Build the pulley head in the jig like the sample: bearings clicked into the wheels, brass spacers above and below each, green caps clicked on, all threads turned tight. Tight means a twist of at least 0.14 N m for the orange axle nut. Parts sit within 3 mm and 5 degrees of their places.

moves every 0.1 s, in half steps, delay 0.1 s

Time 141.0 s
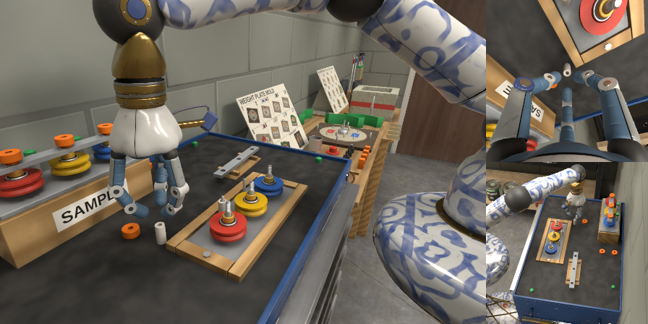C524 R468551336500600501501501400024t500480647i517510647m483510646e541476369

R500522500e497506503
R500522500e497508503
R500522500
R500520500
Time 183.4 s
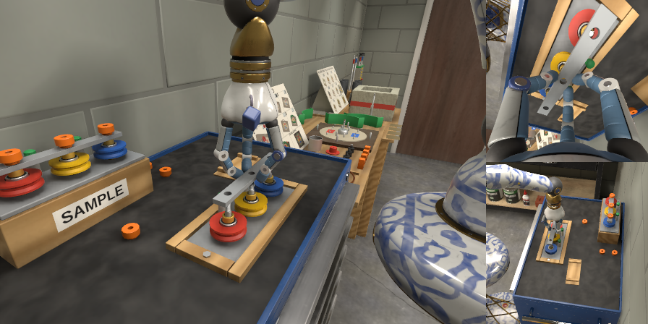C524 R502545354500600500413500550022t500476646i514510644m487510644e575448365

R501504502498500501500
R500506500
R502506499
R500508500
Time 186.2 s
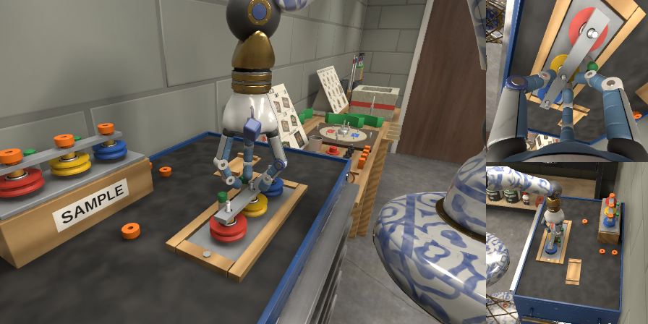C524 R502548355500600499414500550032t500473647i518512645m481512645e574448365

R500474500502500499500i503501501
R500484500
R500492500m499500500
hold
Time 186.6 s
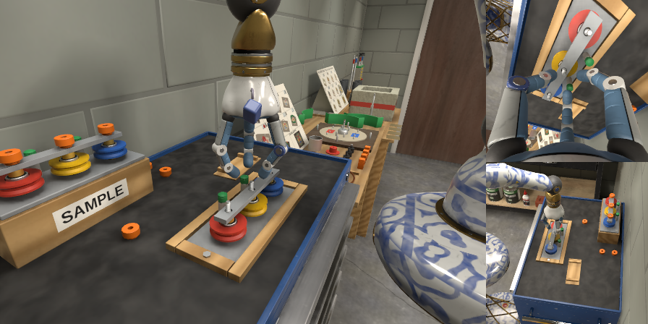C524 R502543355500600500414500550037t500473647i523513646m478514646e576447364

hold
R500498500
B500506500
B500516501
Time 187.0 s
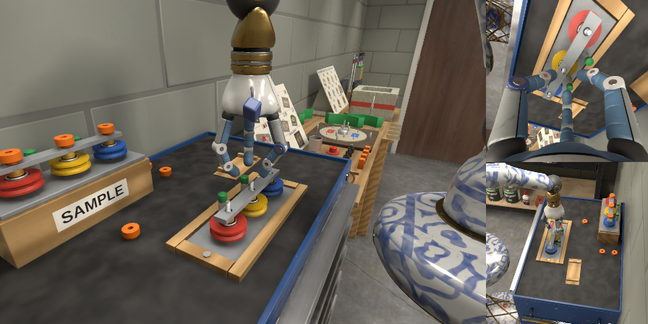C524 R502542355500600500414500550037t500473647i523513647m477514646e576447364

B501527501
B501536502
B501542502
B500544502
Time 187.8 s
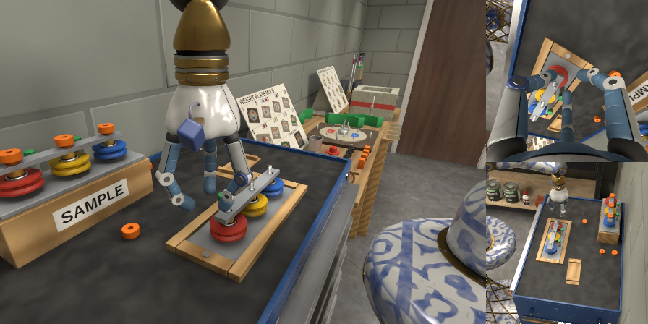C524 R487542328500600500413500549037t500473647i523513647m477514646e561447340

B500511500
hold
hold
hold
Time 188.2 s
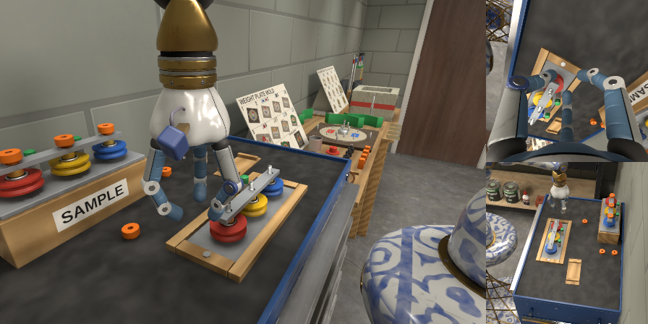C524 R485542325500600500413500549037t500473647i523513647m477514646e558447335

hold
hold
hold
R497500514t500499500i501500500m499500500
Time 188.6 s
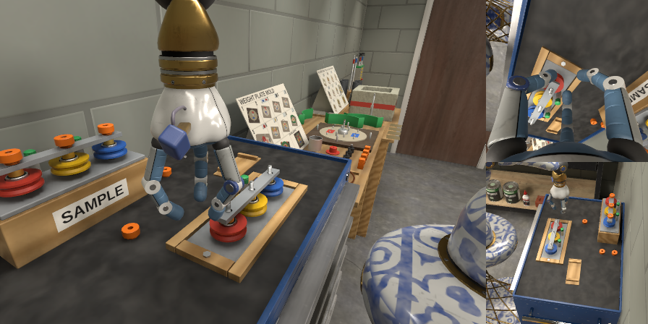C524 R485542325500600500413500549037t500473647i523513647m477514646e559447335

R492502531
R486506554499500503500
R482508571
R477508588497500503500
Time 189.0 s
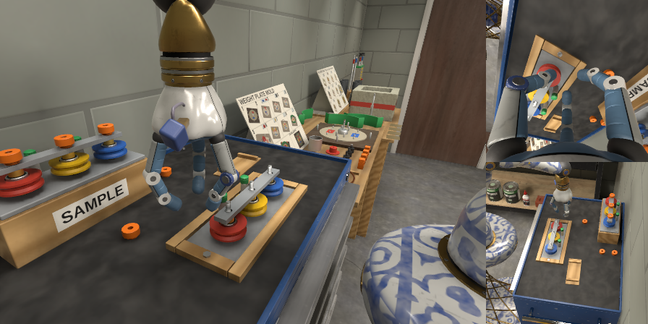C524 R483543333499600499413500549039t500473647i524513647m476514646e558448337

R473508600498500505500
R471508605498500505500
R471510605500500504500
R471510605500502504500
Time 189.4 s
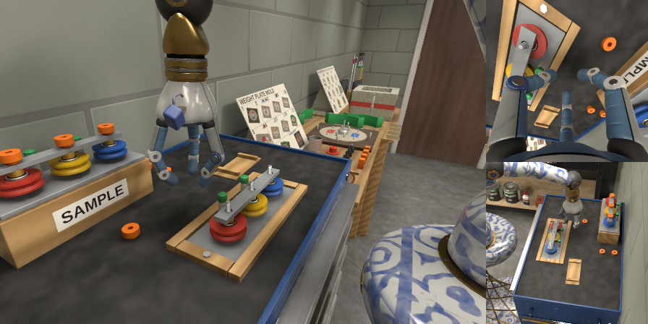C524 R477545353497600497413499549039t500472647i524513647m476514646e555451346

R472510607500502504500
R469508604498500505500
R464510603498500505500
R455510596500500504500
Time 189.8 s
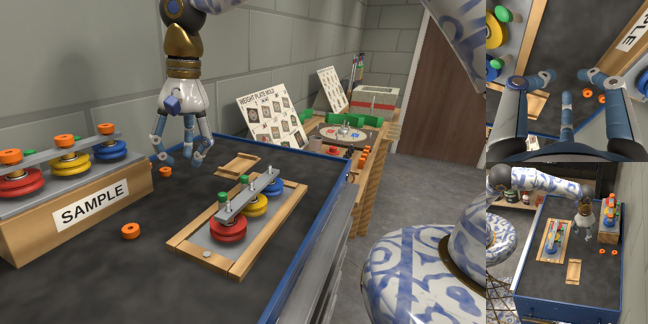C524 R470547375494600495413497550039t500472647i524513647m476514646e550459356

R445510593500500504500
R434510585500500506500
R429510578500500506500
R436512563500500504500
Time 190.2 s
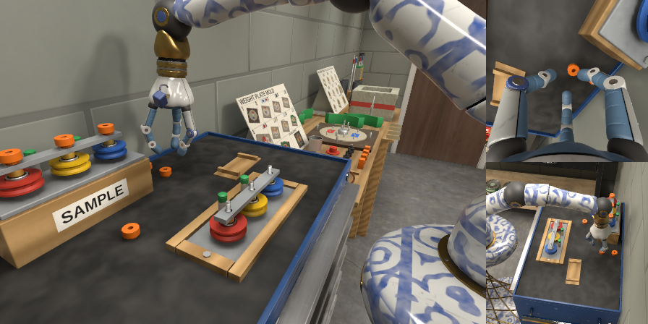C524 R459549394491599494413495550039t500472647i524513647m476514646e540473366

R449514547
R466514530
R480514514501500504500
R491510505
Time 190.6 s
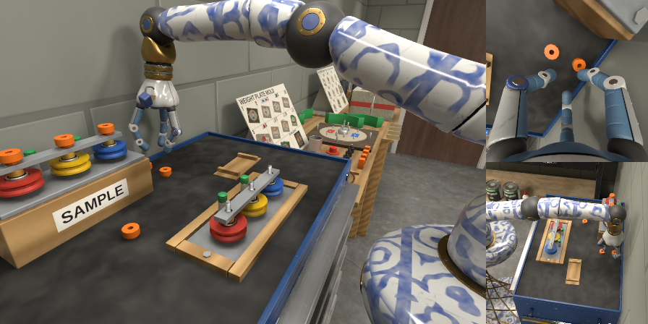C524 R449552403490599493413495550039t500472647i524513647m476514646e528493368

hold
R498502501
hold
hold
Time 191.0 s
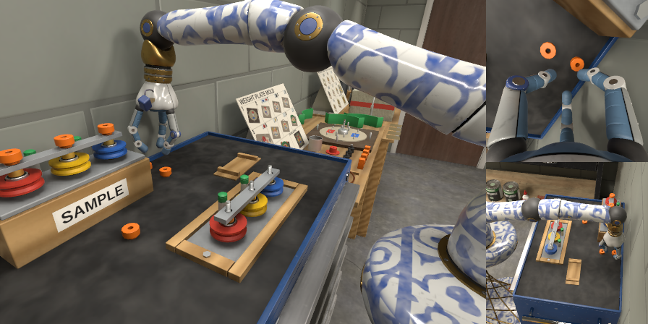C524 R449553403489599494413493549039t500472647i524513647m476514646e527495368

hold
R499506498
R499514498
R497518499
R497518499
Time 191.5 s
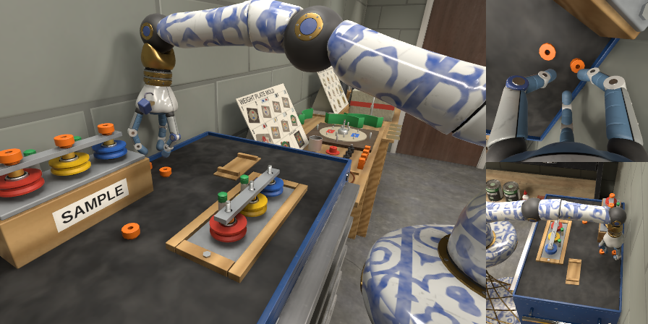C524 R448555403489599494413493549039t500472647i524513647m476514646e527495368

R499518498
R500518500
R500518500
R500516500
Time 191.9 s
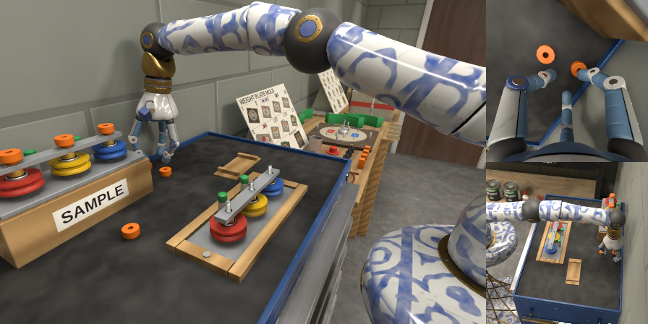C524 R448559403489599494413493549039t500472647i524513647m476514646e527495369

R500510500
R502506499
R503506501499500498500
hold
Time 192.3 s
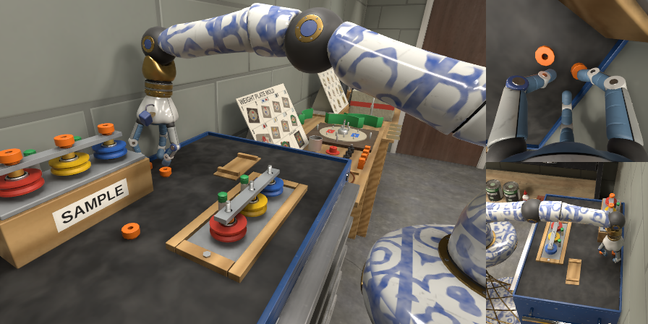C524 R448560403488599494413493549039t500472647i523514646m476514646e528495369

R508506504
R512506504
R520506507i501500501
R523506511
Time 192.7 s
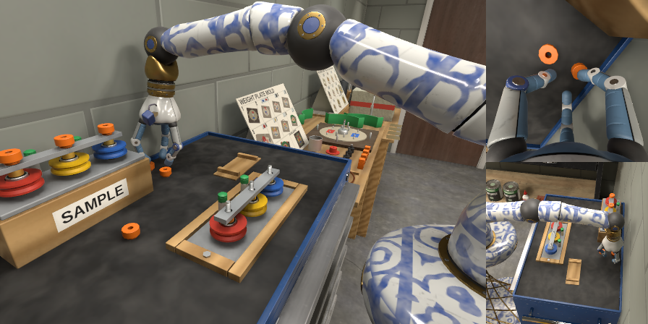C524 R450560403489599494413493550039t500472647i523514646m476514646e529494370

R526506512e523484517
R528506511i500500501
R528506511
R527506509
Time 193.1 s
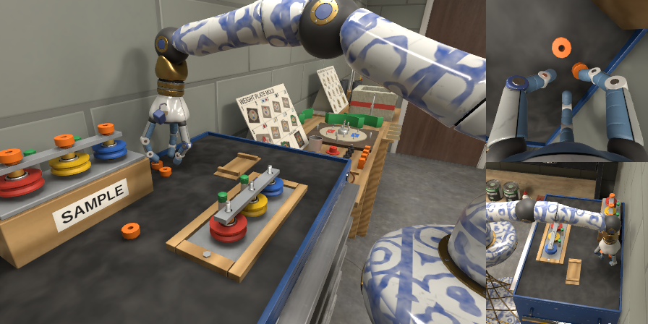C524 R455560406488599494413493550040t500472647i525515646m476514646e534490373

R522506509i500499501
R518506508
R510506505i499498501
R505506502
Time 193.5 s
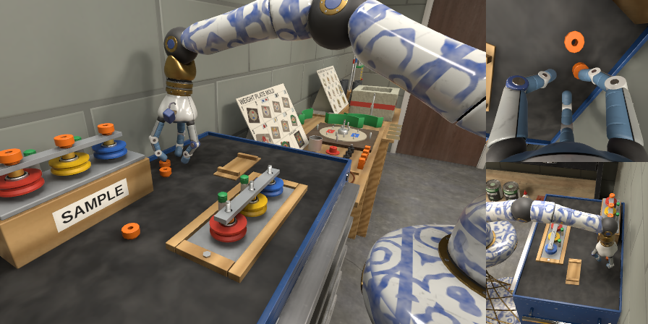C524 R459560407488599494413493550040t500472647i524515646m476514646e537486374

R503500501
R503492501
R499484498501496497500i501499501
R497478497503490497500
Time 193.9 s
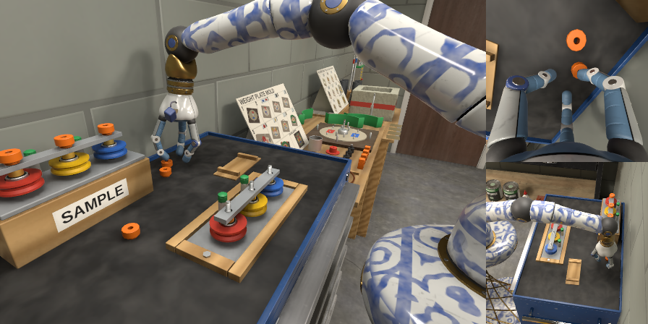C524 R459559408489599493413494549039t500472647i524513647m476514646e538486374

R492480495505478496500i500500499
R486484492507468495500i500501499
R483486489509462495500
R483488489508462493500
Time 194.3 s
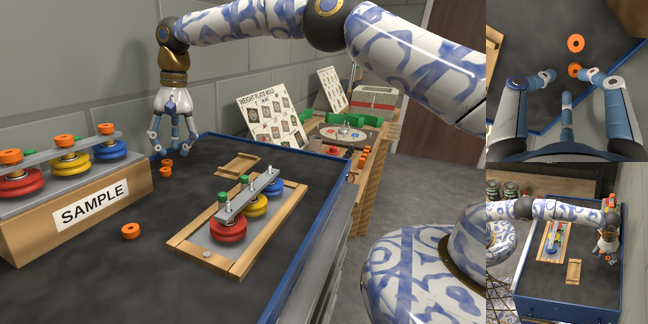C524 R457555406493600496406495533039t500472647i524513647m476514646e535487372

R483490489506462493500
R486494490505464492500
R489496493504472494500
R492498495503482497500
